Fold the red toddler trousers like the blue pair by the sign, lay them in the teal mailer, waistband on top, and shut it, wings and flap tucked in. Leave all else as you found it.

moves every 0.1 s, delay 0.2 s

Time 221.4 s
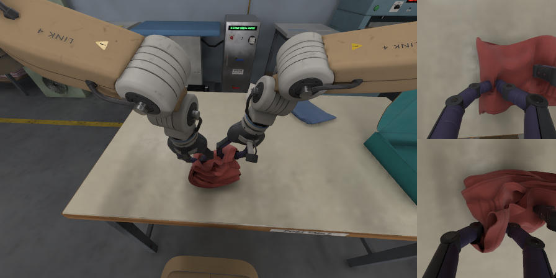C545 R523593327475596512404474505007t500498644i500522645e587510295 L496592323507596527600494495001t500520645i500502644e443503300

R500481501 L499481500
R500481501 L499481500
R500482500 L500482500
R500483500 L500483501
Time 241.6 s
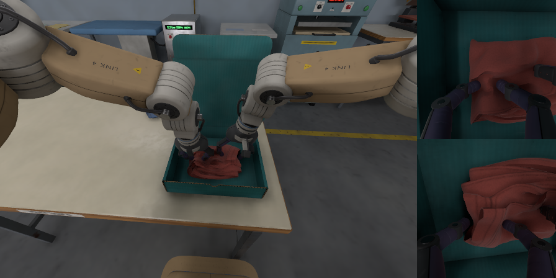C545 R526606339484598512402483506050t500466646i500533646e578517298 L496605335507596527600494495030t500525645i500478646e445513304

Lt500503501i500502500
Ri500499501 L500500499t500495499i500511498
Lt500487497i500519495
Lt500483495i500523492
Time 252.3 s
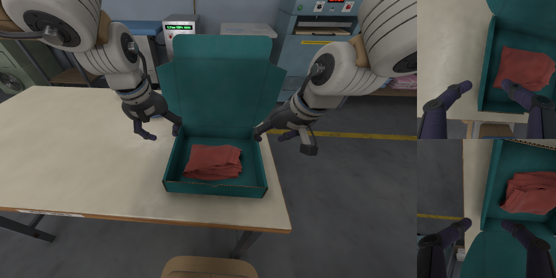C545 R549574328493592538400496494045t500469646i500531647e600493281 L474573331512597522598485515044t500531646i500470647e419496293

R512491505504494502500 L490491509494490492500
R512490505505494502500 L489490509494489492500
R512490505505493502500 L489490509494489491500
R512491505505493502500 L490490509494489491500
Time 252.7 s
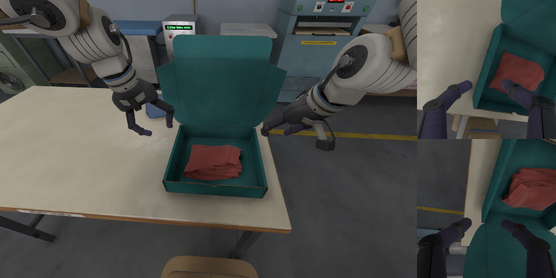C545 R554570331487589543401493484045t500469646i500531647e608494277 L470570335520597516592476531045t500531646i500470647e413498292

R512491506505493502500 L490491510494488491500
R511491506505493503500 L490491510494488491500
R511490507505493503500 L490490510494487490500
R510490507505493503500 L491490510494488491500
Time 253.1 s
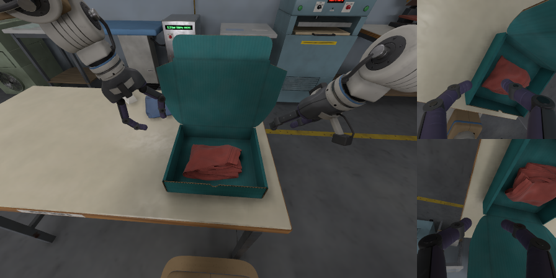C545 R559567334479586547404492473045t500469646i500531647e617497273 L466567340530595512582468548045t500531646i500470647e407501291

R510491508505492502500 L492491510493488490500
R510491508505492503500 L492491510493487490500
R509491508505492503500 L493491510493487490500
R507490508506492503500 L493491510493487490500
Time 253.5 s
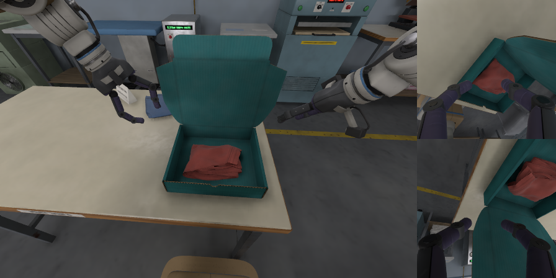C545 R563563338471581550408490462045t500469646i500531647e625501269 L463563344542590509566463565045t500531646i500470647e404504291

R506490508506493503500 L494491509493487490500
R506491508506493503500 L495491509494487490500
R505491509505492502500 L496491510494487490500
R504491509505492502500 L497492509493488490500
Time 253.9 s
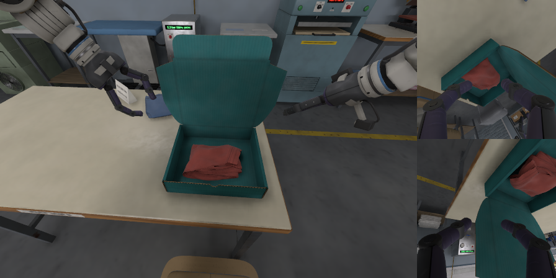C545 R566560341462576552413490453045t500469646i500531647e631505265 L461560348551585509549462578045t500531646i500470647e401507291

R503491509506492503500 L498492509493488490500
R503492509506493503500 L498492509494487490500
R502492510505493503500 L498492509494487490500
R502492510505493503500 L498493509494488490500
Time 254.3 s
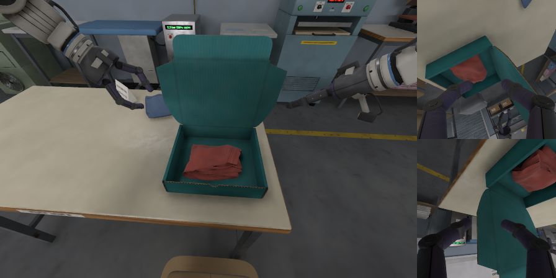C545 R568556346453570553420491441045t500469646i500531647e634509264 L459556354563577512526465590045t500531646i500470647e399510292

R502492509505493503500 L498493509493488491500
R502493509505493503500 L499493509494488491500
R502493509505493502500 L500492509494488491500
R502493509505493502500 L499494508494489491500
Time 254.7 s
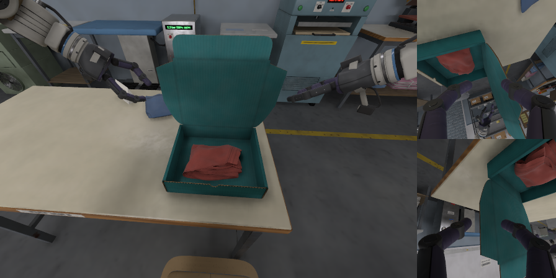C545 R568554350445565553426492433045t500469646i500531647e635512264 L459554358569570516507471596045t500531646i500470647e396514292

R502493509505493503500 L499494508495490491500
R502494508505494503500 L500494507495490492500
R502494508504494502500 L500494507495490492500
R501494508504494502500 L500494507495490492500
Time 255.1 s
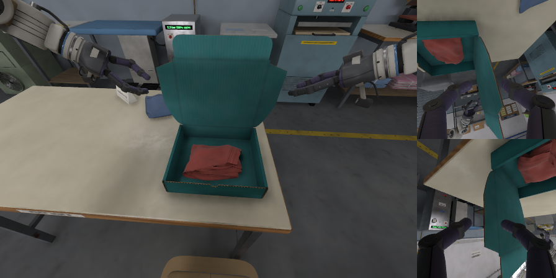C545 R569551355437559551435495425045t500469646i500531647e635513265 L459551362575562523486481597045t500531646i500470647e394518292

R501495507504495502500 L501495506495491493500
R501495507504495502500 L501495506496491493500
R501495506504496501500 L501495506497492494500
R500495505503496501500 L500496505496493494500
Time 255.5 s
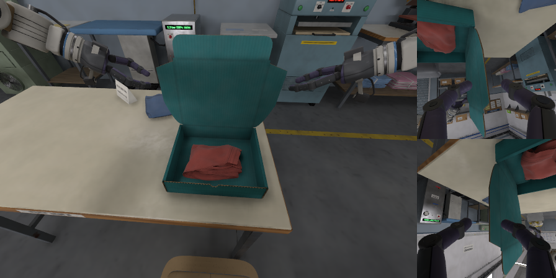C545 R569549358431554548441497419045t500469646i500531647e634515268 L459549366578556529471491595045t500531646i500470647e392522291

R500496505503496502500 L501496504497494494500
R500496505503497502500 L501497503497494495500
R500497502502498501500 L500497501
L500498500
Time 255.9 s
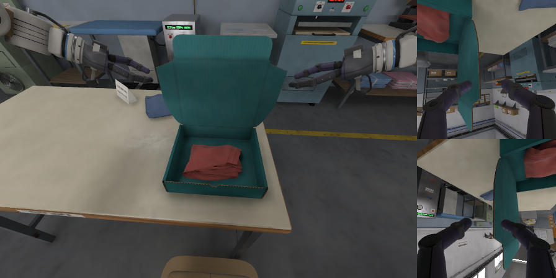C545 R569548361427551546446500416045t500469646i500531647e632516270 L460548369579551534461498592045t500531646i500470647e391525291

hold
hold
R496499499t500506500i500495500 L503499498t500495500i500505500
R493499499 L507499497
R490498499t500506500i500495500e495496504 L509498497t500495500i500505500
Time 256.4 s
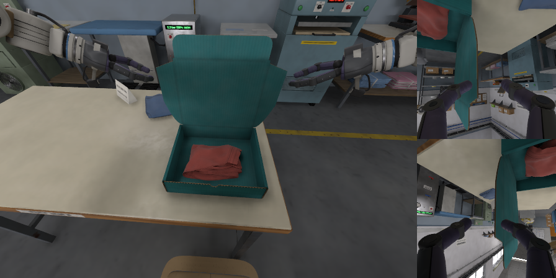C545 R569547362426550546447500415045t500469646i500531647e632516271 L460547370579550535459500591045t500531646i500470647e391526291

R489498499t500501500i500498500 L510498497t500499500i500502500
R488498498t500506498i500491498 L512498496t500493498i500511497
R488499498t500502500i500497500 L512499496t500499500i500501500
R488499498t500506498i500493498 L512499497t500493498i500510497
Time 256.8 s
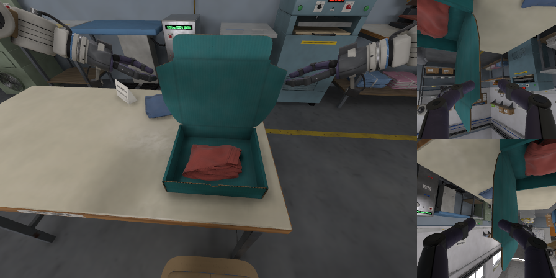C545 R566547362426550546447500415035t500475646i500526647e631515271 L462547369579550535459500591035t500526646i500474647e391526292

R489499499t500499501i500502501 L511499497t500501501i500497501
R491499499 L510499497
R492499499t500497501i500503501 L508499497
hold
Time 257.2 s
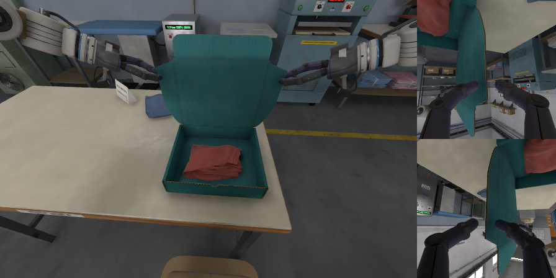C545 R561547362426550546447500415024t500479645i500520645e630514272 L468547368579550535459500591023t500521645i500482645e392527293

R498498498 L501498498
hold
hold
Rt500505500i500495500 Lt500495500i500504500
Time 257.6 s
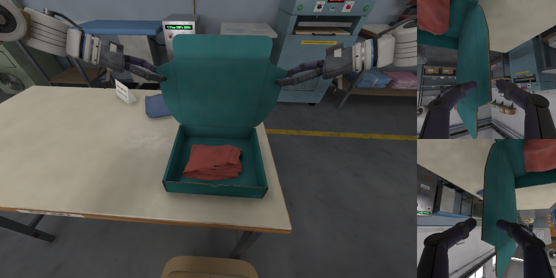C545 R559547362426550546447500415030t500476646i500523646e629514273 L470547368579550535459500591029t500523646i500477646e393527293

hold
Rt500505500 Lt500495500i500504500
Rt500505500i500495500 Lt500495500i500504500
Rt500505500i500495500 Lt500495500i500504500
Rt500505500i500495500 Lt500495500i500504500
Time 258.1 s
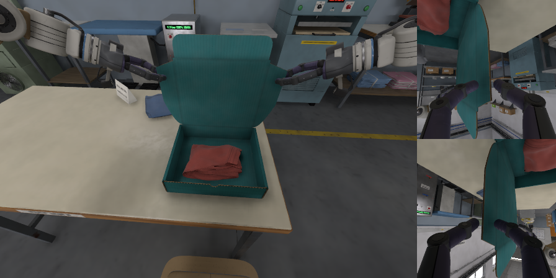C545 R559547362426550546447500415021t500481646i500519646e629514273 L470547368579550535459500591021t500518646i500481646e393527293

Rt500505500i500495500 Lt500495500i500504500
Rt500505500i500495500 Lt500495500i500504500
Rt500505500i500495500 Lt500495500i500504500
Rt500505500i500495500 Lt500495500i500504500
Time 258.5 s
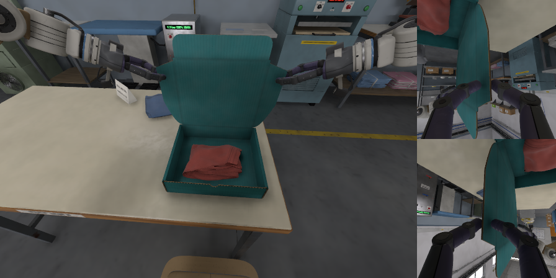C545 R559547362426550546447500415010t500487646i500514647e629514273 L470547368579550535459500591011t500513646i500485646e393527293

Rt500505500i500499500 Lt500499500i500504500
Rt500503499i500495498 Lt500501500i500504500
Rt500505497i500490496 Lt500497499i500502499
Rt500508495i500486493 Lt500493497i500506497
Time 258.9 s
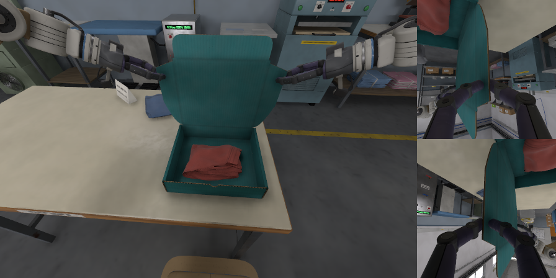C545 R559547362426550546447500415003t500491647i500511647e629514273 L470547368579550535459500591003t500508646i500488647e393527293

Ri500487494 Lt500489495i500510495
Rt500509496i500486494 Li500512495
hold
Lt500492497
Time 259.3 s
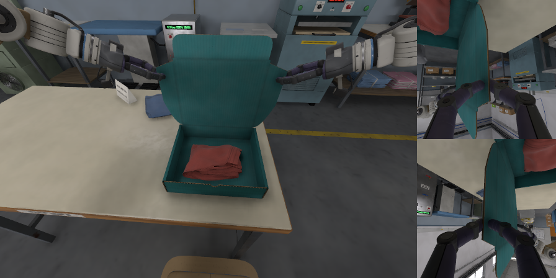C545 R559547362426550546447500415000t500492646i500509646e629514273 L470547368579550535459500591001t500507646i500490646e393527293

hold
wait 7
R500499497500502500500 L500499497500498500500e499497498
R500499496500504500500 L500498496500496500500e497499497
R500498495500505500500 L500498495500495500500
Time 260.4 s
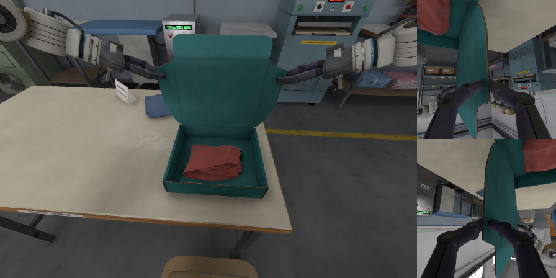C545 R559547362426550546447500415000t500492646i500509646e629514273 L470547368579550535459500591000t500506646i500490646e393527293

R499498495500505500500 L500498495500495499500
R499499495500505500500 L501499494500495500500
R498498494500506500500 L501499494500494500500
R498498494500507500500 L501499494500493500500
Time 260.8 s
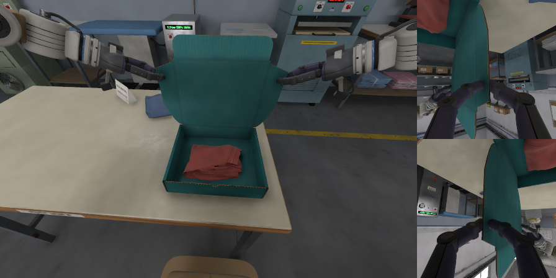C545 R559547360430550551442500419000t500492646i500509646e631514271 L470547367577550541453500588000t500507646i500490646e390528291

R498498494500507500500 L502499493500494500500
R497499494500507500500 L502499493500493500500
R496499494500507500500 L503499493500493500500
R495498494500507500500i500488495 L503498493500493500500
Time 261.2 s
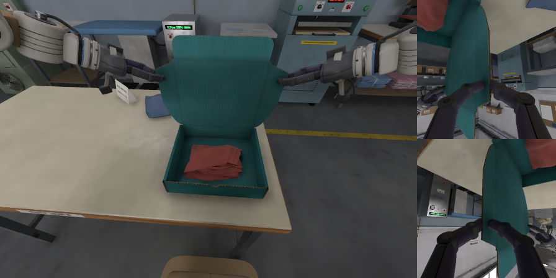C545 R558547359435550557434500425001t500491646i500509646e632514269 L470547365572550548445500584000t500507646i500490646e388529289

R495498494500508500500 L504498493500492500500
R494498494500508500500 L505499493500492500500
R494499493500508500500 L506499493500492499500
R492498493500508501500 L507498493500492499500i500508496
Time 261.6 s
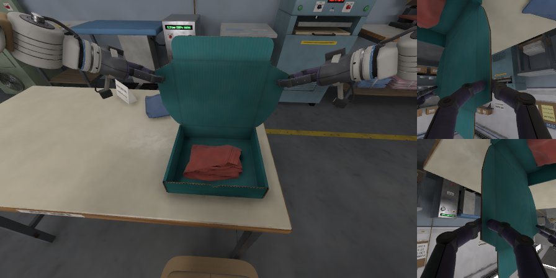C545 R558547357442550564426500433001t500490647i500508646e633513268 L471547363566550555436500577001t500509647i500491645e387529288

R492498494500509501500i500491496 L507498493501492500500
R491498494500509500500 L508498493500491500500
R491499494500508500500t500512495i500493497 L508499493500491500500t500488494i500505498
R490499495500508500500 L508498493500491500500
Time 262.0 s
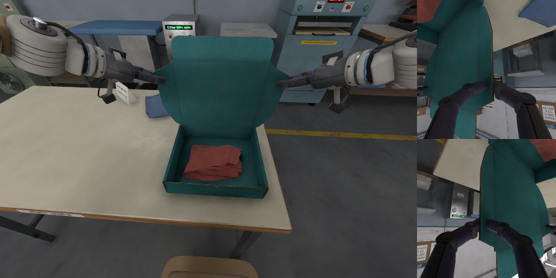C545 R556547355450550571418500442000t500489647i500506645e633512267 L472547361559550563427500568000t500510647i500493644e387528288

R490498495500509500500e486486508 L509498493500492500500
R490498495500509500500e484485509 L510498494500491500500
R490498495500509500500t500513494i500496499e483486510 L510498494500491500500
R490498496500508500500e481486511 L510499494500491500500i500503500
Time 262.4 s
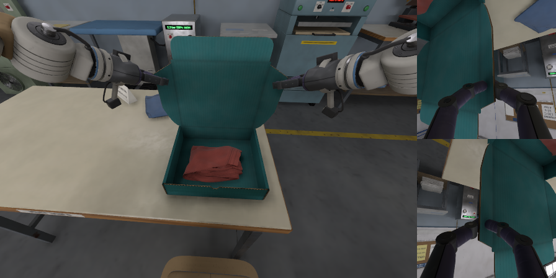C545 R554547353460550576412500453000t500489647i500505644e629508269 L474547359550550570419500558000t500509647i500494644e389526290

R489498496501508500500 L510499495500492500500
R489498497500509500500 L510499496500492500500e520484509
R490498497500509500500 L510499496500492500500e521482508
R491498498500508500500 L510499496500492500500e524482508
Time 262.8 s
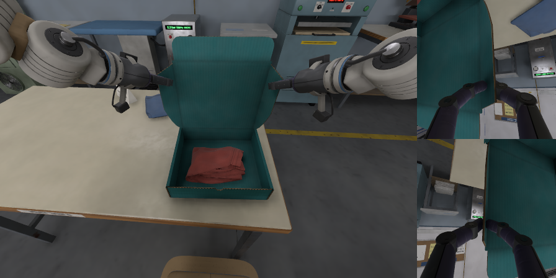C545 R551547352470550581406500465000t500490646i500505645e623502272 L476547358541550576412500547000t500509646i500493644e395522294

R491499498500508500500 L509499496500492500500e525482507
R491499499500508500500i500493497 L509499497500492500500e525482506
R491498498500508500500 L509499498500492500500e526482505
R491498499500507500500 L509499498500492500500e527483504
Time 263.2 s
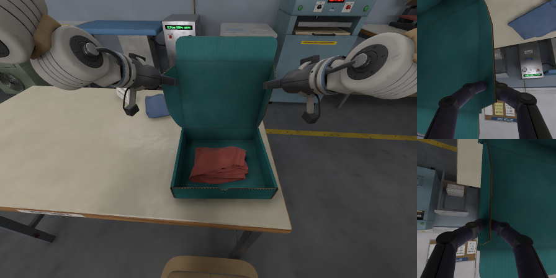C545 R549547352480550584403500477000t500491646i500507646e613496276 L479547357532550581407500537000t500509646i500493645e403514296

R491498499500507500500 L508498498500492500500e527484503
R491499499500507501500 L508498498500493500500e526486502
R491499499501506501500 L508498499500493500500t500488495e525486501
R491498499500506500500 L508499499500493500500e524487500
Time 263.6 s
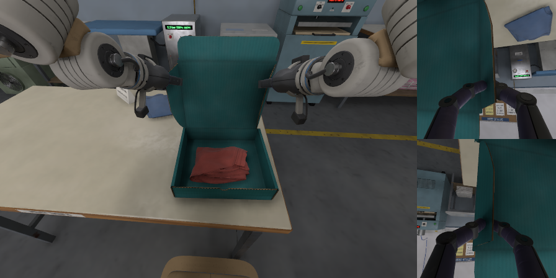C545 R547547352490550586401500488000t500491646i500508647e602491278 L481547357522550584403500526000t500509646i500493645e413507297

R492498500500505500500 L508499499500494500500e523489500
R492499500500505500500 L507499499500495500500e520491499
R492499500500505500500e479495500 L506499500500495500500t500489495e519491498
R493499499500504500500e479493498 L506499500500495500500i500505498e518491497
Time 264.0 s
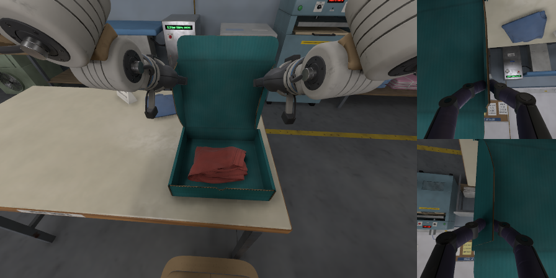C545 R545547353497550587400500497001t500491646i500508647e593489280 L483547357515550586401500517000t500508646i500493645e422501297

R494499499500503500500e483494498 L505498499500496500500e516493498
Re489498500 Le510497499
R496499499i500490495
hold
